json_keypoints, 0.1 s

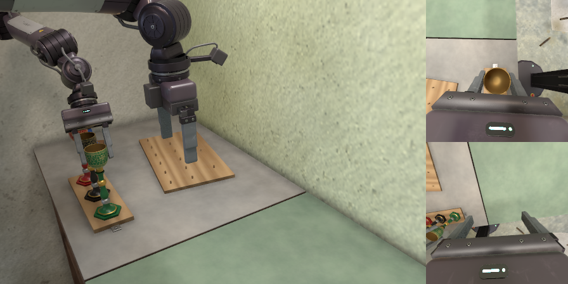R 527 -263 1111, 0 0 -100, 0 -100 0, 110. L 415 14 996, -1 -52 -86, -100 1 0, 52. Base. Camera 320 -886 1406, 37 83 -42, 90 -43 -6
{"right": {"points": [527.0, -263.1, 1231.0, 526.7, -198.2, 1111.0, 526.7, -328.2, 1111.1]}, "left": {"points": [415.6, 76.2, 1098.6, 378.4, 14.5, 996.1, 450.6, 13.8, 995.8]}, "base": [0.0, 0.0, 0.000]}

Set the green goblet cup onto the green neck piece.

{"right": {"points": [526.9, -263.2, 1231.3, 526.6, -198.2, 1111.3, 526.5, -328.2, 1111.3]}, "left": {"points": [427.0, 73.9, 1098.1, 380.3, 21.2, 995.2, 446.5, 5.9, 995.4]}, "base": [0.0, -0.1, 0.000]}
